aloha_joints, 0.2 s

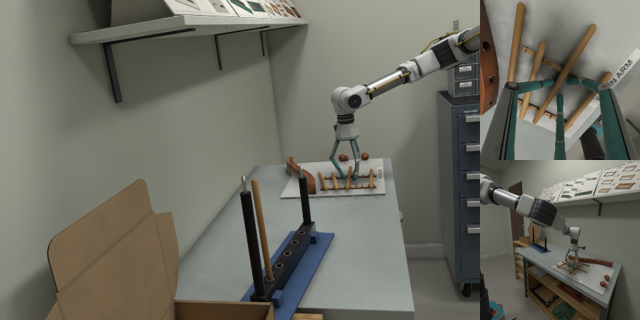R joints 37 69 -55 85 74 -74 -156, 487 -577 28, 0 0 -100, -98 19 0, 32, tips 0 -22 199, 19 11 200, -19 11 199. Torso joints 459. Base. Camera 689 1027 560, 12 -96 -25, -99 -8 -14
[0.650, 1.205, -0.951, 1.491, 1.285, -1.289, -2.722, 0.18, 0.000, -0.022, 0.199, 0.019, 0.011, 0.200, -0.019, 0.011, 0.199, 0.459, 0.000, 0.000, 0.000]

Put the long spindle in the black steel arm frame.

[0.650, 1.205, -0.951, 1.491, 1.284, -1.289, -2.722, 0.13, 0.000, -0.017, 0.199, 0.014, 0.008, 0.200, -0.015, 0.008, 0.199, 0.459, 0.000, 0.000, 0.000]
